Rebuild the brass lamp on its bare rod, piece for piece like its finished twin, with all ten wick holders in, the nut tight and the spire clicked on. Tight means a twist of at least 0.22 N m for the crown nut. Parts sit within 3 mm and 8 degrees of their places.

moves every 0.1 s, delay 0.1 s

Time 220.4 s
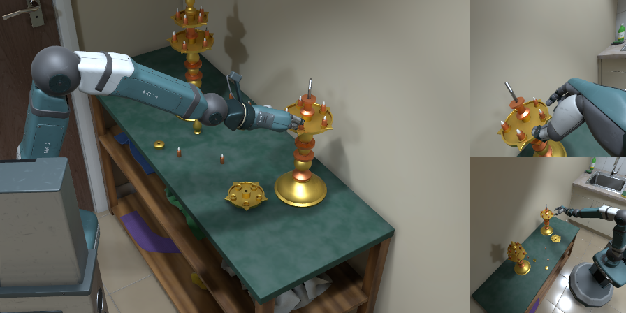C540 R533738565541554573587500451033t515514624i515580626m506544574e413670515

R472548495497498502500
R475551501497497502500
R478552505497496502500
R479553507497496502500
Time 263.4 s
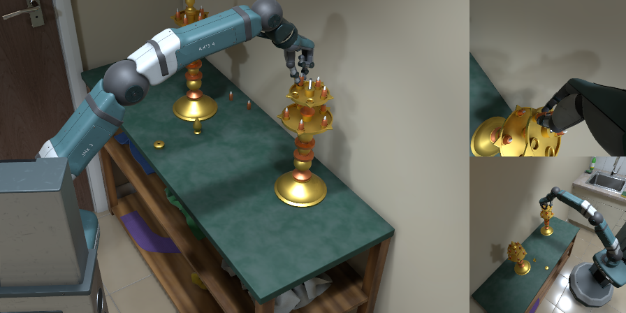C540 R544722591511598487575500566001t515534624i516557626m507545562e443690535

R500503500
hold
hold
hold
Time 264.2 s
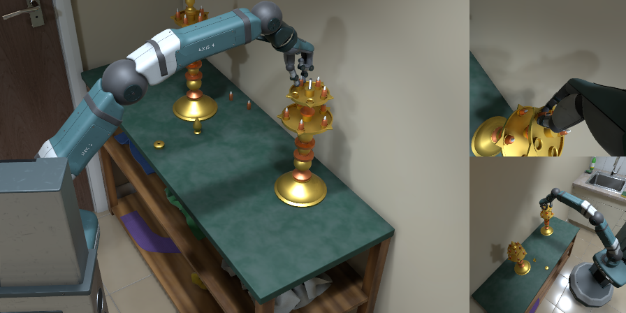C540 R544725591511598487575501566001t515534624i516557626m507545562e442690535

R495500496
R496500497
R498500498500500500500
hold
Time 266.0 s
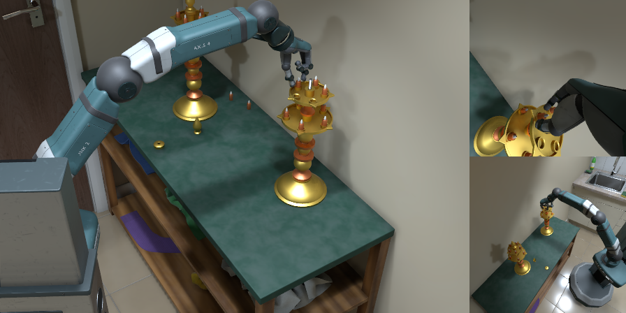C540 R542722591511599488576499565013t515527625i515567625m507543572e440687534

R490504522509506500500
R486518529513508500500
R484528534515509501500
R483534536516509502500
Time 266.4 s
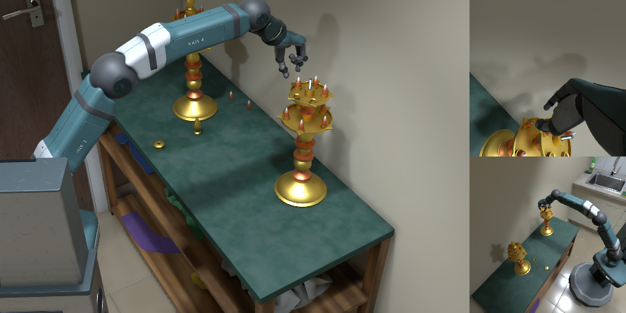C540 R538723600511599499581492558012t515528625i515566625m507543574e436685535

R483537536517509502500
R483537535517509502500
R483538535517508503500
R483539535517508504500
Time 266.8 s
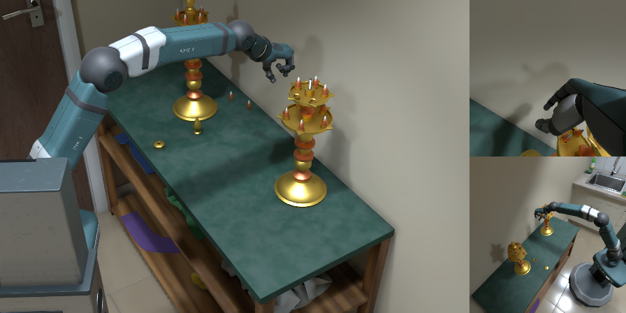C540 R531738615509597522588482544012t515528625i515566625m507543574e431683537

R483539535517507504500
R483538535518507504500
R484539535518506505500
R484539535517506506500
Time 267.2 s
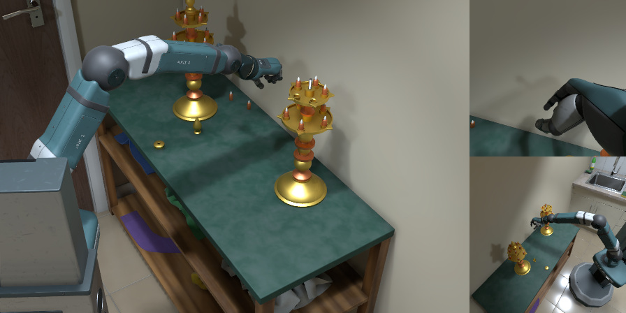C540 R524754631507589544593478529012t515528625i515566625m507543574e431685542

R484539534517505506500
R484539533517505507500
R484538534517504507500
R485538534517504507500
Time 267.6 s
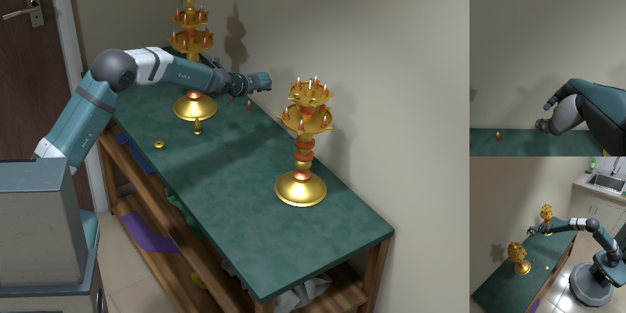C540 R517770646504576565597482516012t515528625i515566625m507543574e434693551

R485539534518504508500
R485540534518503509500
R486539533516503508500
R488538533515502508500
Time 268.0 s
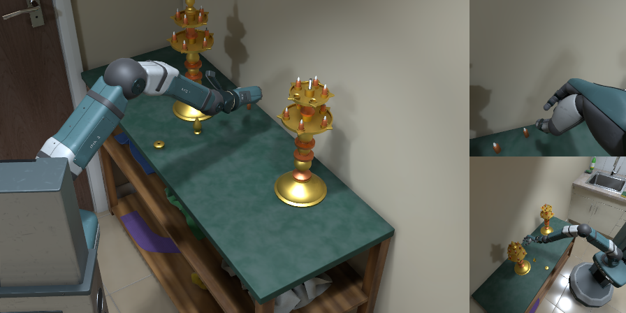C540 R511786661500558582599490507012t515528625i515566625m507543574e438706562

R492534529513502507500
R497527522509501505500
R501516512505501502500
R501506505
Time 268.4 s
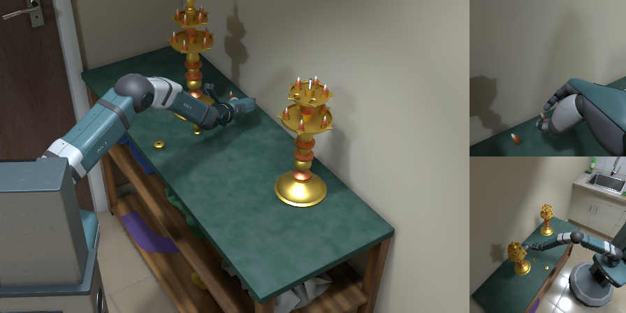C540 R508798673497543590600499504012t515528625i515566625m507543574e440723571

hold
R500500500500500500500
hold
R503502502
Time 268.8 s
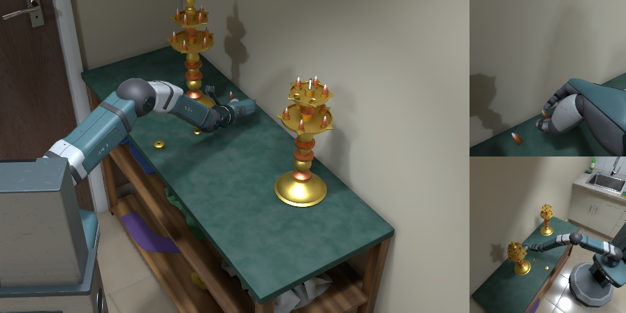C540 R508801675497540591600500504012t515528625i515566625m507543574e440725572

R508504507
R511509512
R512514513
R510516510
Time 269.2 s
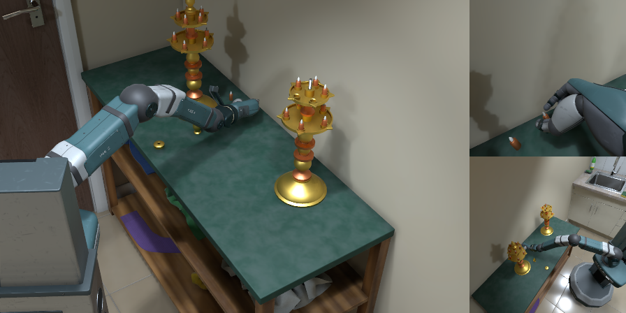C540 R511804679497541591600500503012t515528625i515566625m507543574e441730573

R507514505
R503509501
R501504499500500500500
R501501499
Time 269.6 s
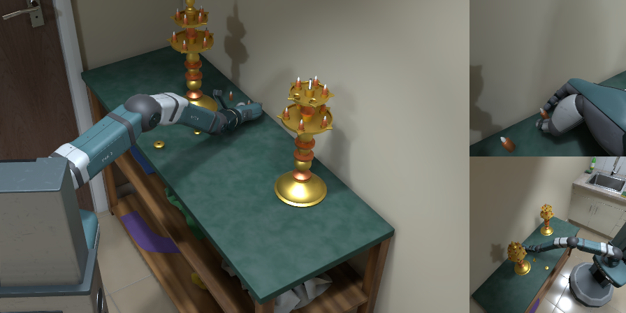C540 R513809681497541591600500503012t515528625i515566625m507543574e442739574

hold
hold
Rt500506500i500495500
hold
Ri500495500
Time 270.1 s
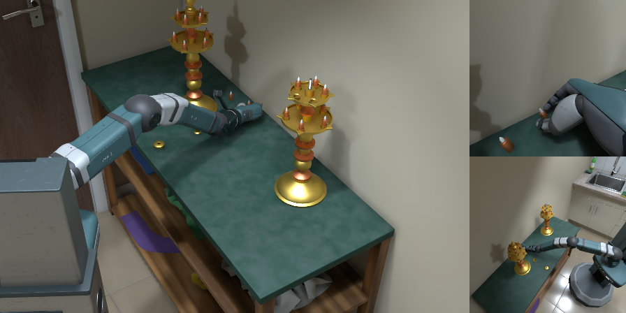C540 R514809681497541591600500503008t515530625i515564626m507543574e442739574

Rt501505500i501494500
Rt500505500
Rt500505500i501494500
Rt500504498i500496498
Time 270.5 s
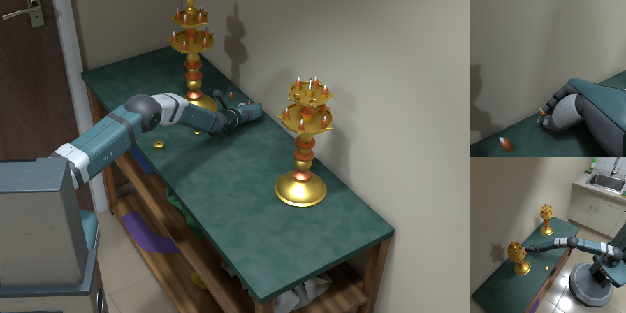C540 R514809681497541591600500503002t515535625i516560626m507543574e442739574

Rt501510496i502490496m500500498
Rt502515494i503485494m500500497
Rt502516494
Ri502485495m500500497
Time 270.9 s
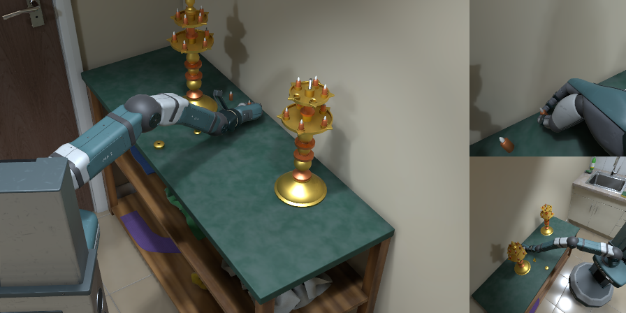C540 R514809681497541591600500503000t515536624i517558625m507543572e442739574

Ri501485494m500500497
R500496500t502514495m500500497
R500490500m500500497
R499480496
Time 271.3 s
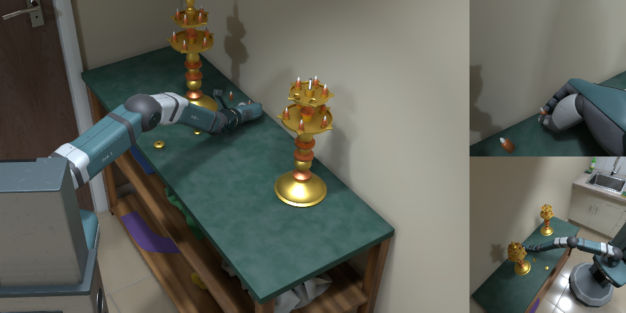C540 R514808681497541591600500503000t515537624i516558625m507543569e442739574

R498471490500501500500m500500497
R498464481
R497460472500502500500m500500497
R496459465500503500500
